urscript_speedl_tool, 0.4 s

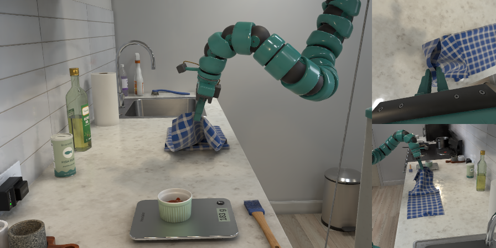R 30 262 1136, -25 94 24, 5 -24 97, 13. Camera 1327, -1 25 97, 100 2 0

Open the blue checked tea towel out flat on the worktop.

speedl(in_tool([-0.006, -0.229, -0.039, -0.11, 0.12, 0.03]), a=5)
rq_move(239)
